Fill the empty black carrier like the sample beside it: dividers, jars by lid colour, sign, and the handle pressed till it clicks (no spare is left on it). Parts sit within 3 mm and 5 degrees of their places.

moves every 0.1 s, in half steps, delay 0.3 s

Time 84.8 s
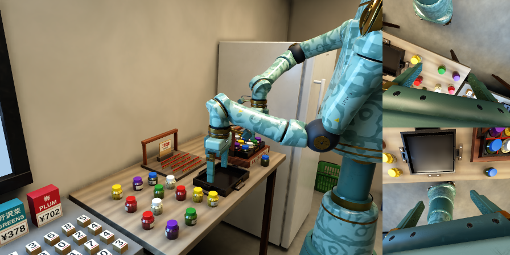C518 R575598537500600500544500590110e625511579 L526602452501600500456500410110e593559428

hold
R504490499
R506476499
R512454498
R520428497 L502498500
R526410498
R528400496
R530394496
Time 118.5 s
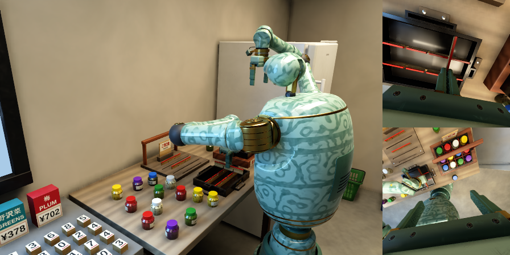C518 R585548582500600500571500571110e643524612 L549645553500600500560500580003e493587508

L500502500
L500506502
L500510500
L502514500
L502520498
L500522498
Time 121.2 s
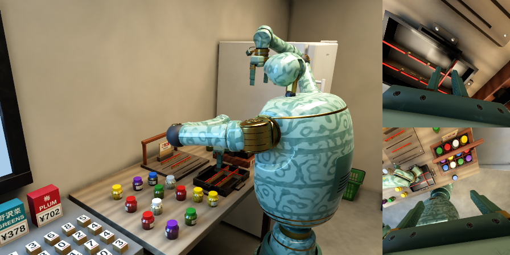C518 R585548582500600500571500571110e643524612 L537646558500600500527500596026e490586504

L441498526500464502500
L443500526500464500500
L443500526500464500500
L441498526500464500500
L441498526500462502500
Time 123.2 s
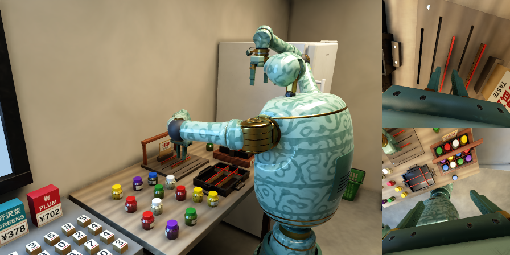C518 R585548582500600500571500571110e643524612 L491646580500600500420500560026e492582508

L500514500500500500474
hold
L500502500
hold
hold
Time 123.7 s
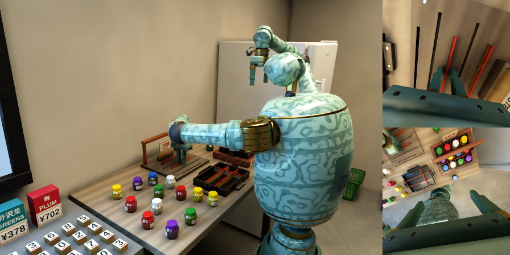C518 R585548582500600500571500571110e643524612 L491652579500600499420500560006e493586508

L502494498
L502486498
L500474500
L502468500500502500500
L507468495500516500500
L514470488500530500500
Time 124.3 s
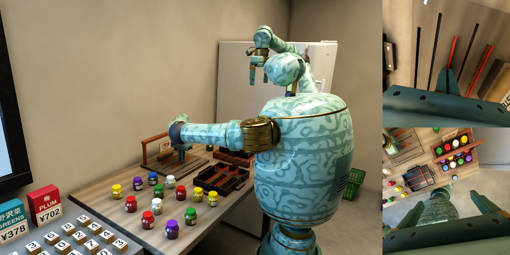C518 R585548582500600500571500571110e643524612 L491651579500600500420500560003e492585508

L527478478500536500500
L538484470500538500500
L548490465500538500500
L551496462500536498500
L553500460498538498500
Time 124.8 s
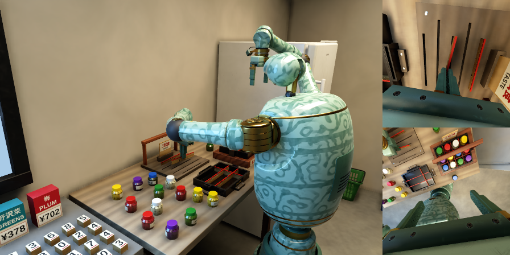C518 R585548582500600500571500571110e643524612 L494644577500600500433500574003e490582505

L553500460498538500500
L553500460500536500500
L553500460500536498500
L553500460498536498500
L553500460498538500500
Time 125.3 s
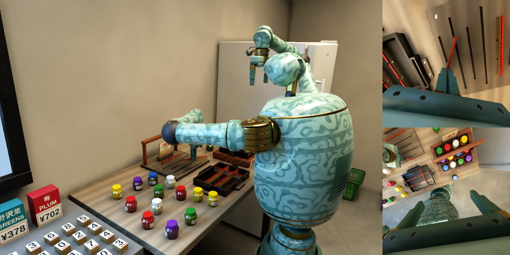C518 R585548582500600500571500571110e643524612 L508642567499600500463500593003e486582498

L553500460500538500500
L553500462500536500500
L553500462498536498500
L551500462498538498500
L549500463500538500500
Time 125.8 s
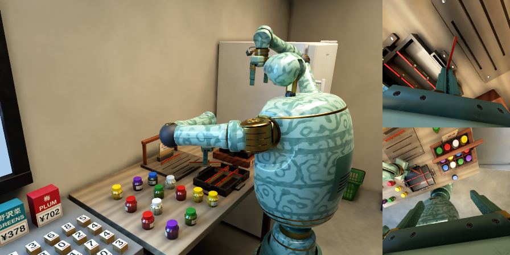C518 R585548582500600500571500571110e643524612 L522642556499600501498499600003e485583494

L547502463500536500500
L540504470498536500500
L531506477498536500500
L520506487500538500500
L509506493500534500500
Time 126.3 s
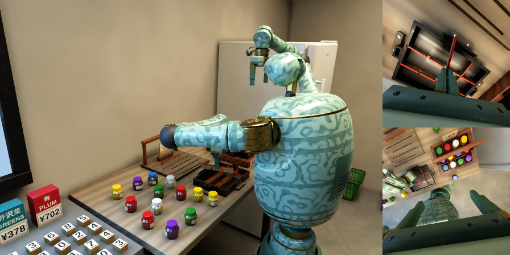C518 R585548582500600500571500571110e643524612 L536643546500600501533500594003e485585495

L503504495500520498500
hold
hold
L502502500500500502500
L502506500
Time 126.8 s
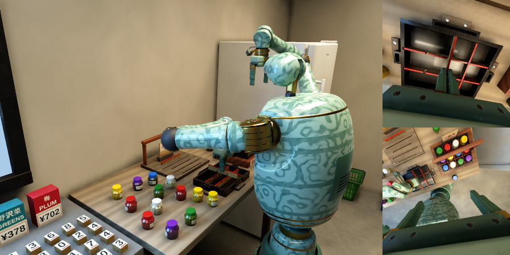C518 R585548582500600500571500571110e643524612 L541644543500600500560500580003e486588495

L500510500
L500514500
L500518498
L502522498
L500524500
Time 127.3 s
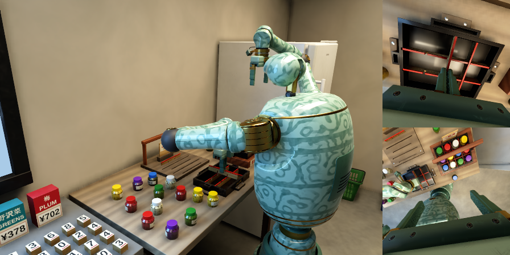C518 R585548582500600500571500571110e643524612 L541646543499600500560500580003e486589496

L500524500
L500514500
L502504498
hold
hold
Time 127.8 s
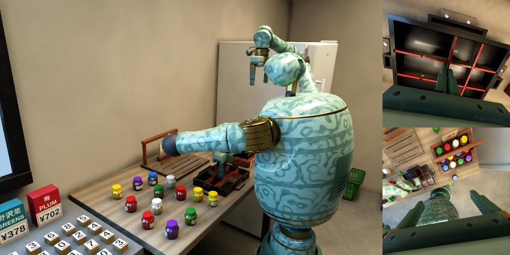C518 R585548582500600500571500571110e643524612 L541652543499600500560500580003e487593495

L500502500500500500515
hold
hold
L502498500
L502496500
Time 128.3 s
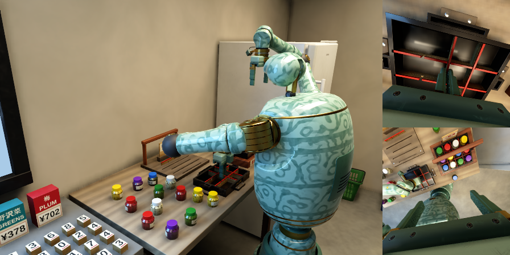C518 R585548582500600500571500571110e643524612 L541653543500600500560500580017e487594495

L500484500
L498474500500498500500
L490472503501486496500
L477476511501472492508e489492477
L462482519501466490500
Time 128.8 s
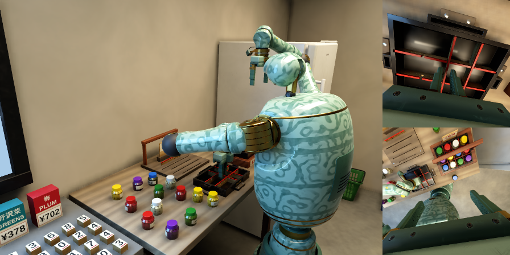C518 R585548582500600500571500571110e643524612 L541651543500600500560500580018e487593495

L449488525503466490500
L442494530503468490500
L438498531503468490500
L436498531501466490500
L438498531501466492500
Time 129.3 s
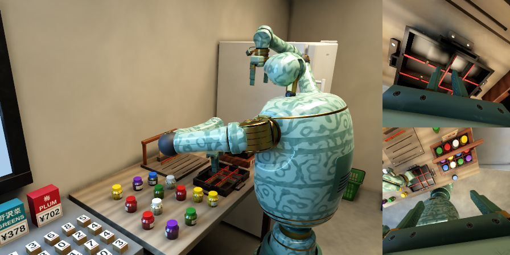C518 R585548582500600500571500571110e643524612 L531646548508600502536495593026e484590489

L436498533503466492500
L436498533503466492500
L436498533503466490500
L436498533503468490500
L436498533503466492500
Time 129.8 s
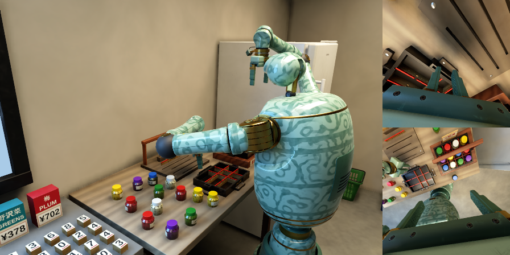C518 R585548582500600500571500571110e643524612 L514645557516599507505492600026e483590484

L436498531503466492500
L436498533503466492500
L436498533501468492500
L436498533501466492500
L436498533503466492500
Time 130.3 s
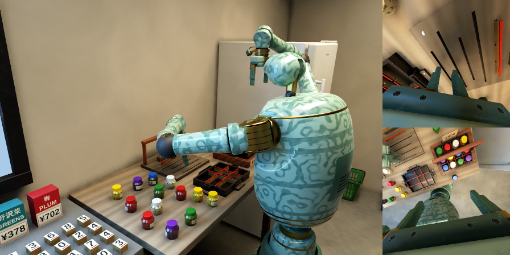C518 R585548582500600500571500571110e643524612 L496645566522596515472492596026e483590485

L438496533503466492500
L440498533503466492500
L446498530503466492500
L457500524503468492500
L470500518503466492500
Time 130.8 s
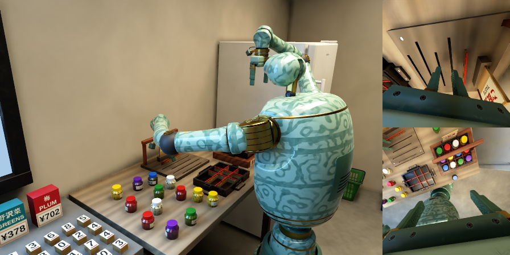C518 R585548582500600500571500571110e643524612 L478645575525594523442495582026e485590492

L483500510501468492500
L493500505501480496500
hold
L500498500500500500500
hold
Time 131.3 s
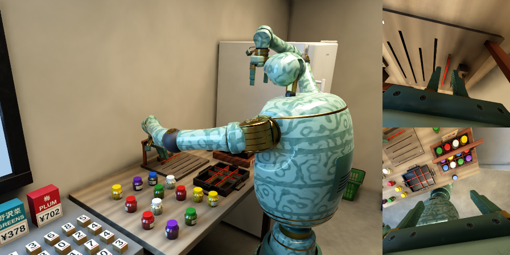C518 R585548582500600500571500571110e643524612 L469645580525591532421500561026e488590498

hold
L500520500
L500538498
L502530498
L502514500500500500474
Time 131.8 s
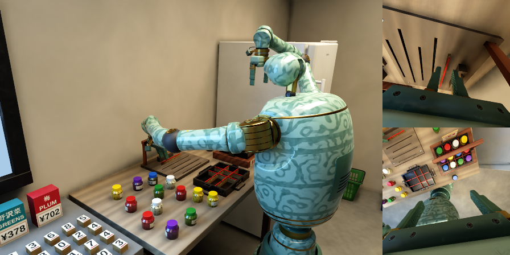C518 R585548582500600500571500571110e643524612 L469646580524591533420500560026e488590498

L502504500
L500502500
hold
hold
L500494498
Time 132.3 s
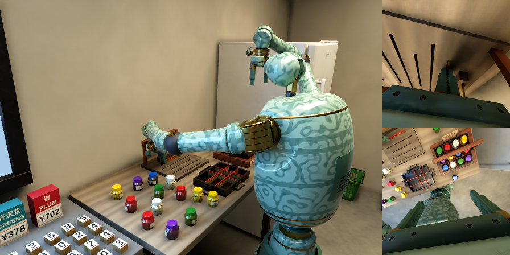C518 R585548582500600500571500571110e643524612 L469651580525591533420500560003e489593499

L500486498
L502474500
L504468499500502500500
L509468493500516500500
L518470485500530500500
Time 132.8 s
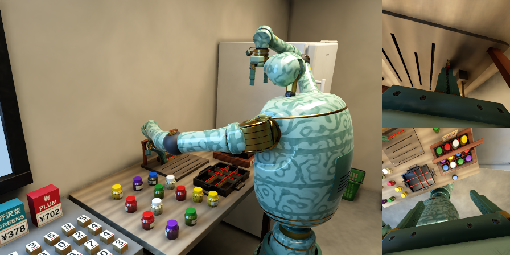C518 R585548582500600500571500571110e643524612 L469650580525591532420500560003e489593498

L533476477500536500500
L544484470500538500500e488494475
L553492462500538500500
L557496458498538498500
L559500457498538498500
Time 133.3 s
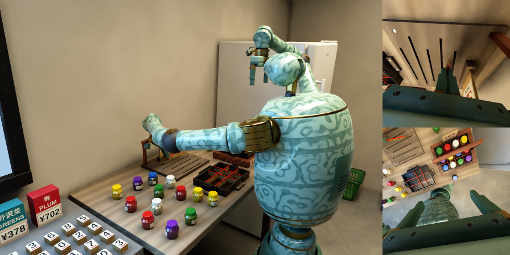C518 R585548582500600500571500571110e643524612 L474642576531591527436499576003e487590496

L559500457500538498500
L559500457500538498500
L559500457498538500500
L559500457498538500500
L557500458500538498500
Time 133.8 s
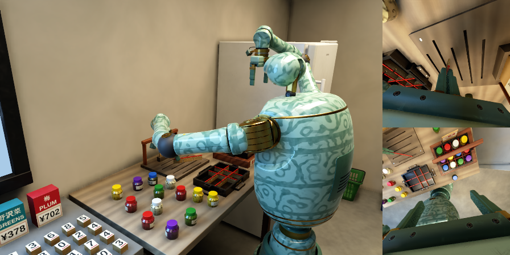C518 R585548582500600500571500571110e643524612 L489642565538591514466499594003e484591488

L557500458500538498500
L556500456498538498500
L557500458498538498500
L557500458500538500500
L553500460500536500500
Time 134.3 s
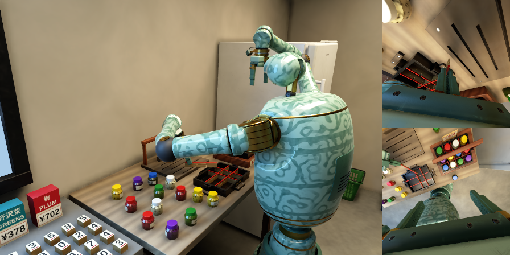C518 R585548582500600500571500571110e643524612 L504641554540592500501499600003e483592482

L551502460500538500500
L542504466498538498500
L531506473498536498500
L520508483500536500500
L511508490500534500500
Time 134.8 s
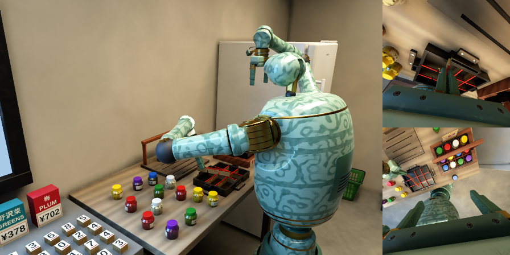C518 R585548582500600500571500571110e643524612 L519642543537592486537499593003e483593480

L505504495500522500500
hold
hold
hold
L502500498
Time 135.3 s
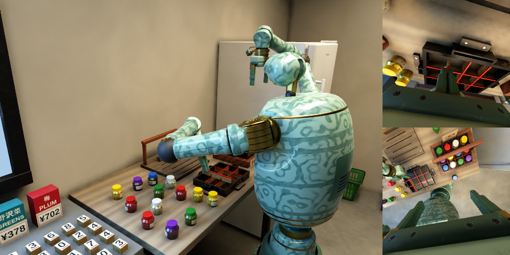C518 R585548582500600500571500571110e643524612 L522644540532591476560500580003e484594484

hold
L502500498
L502502498
L502508498
L500514500500500502500
L500520500
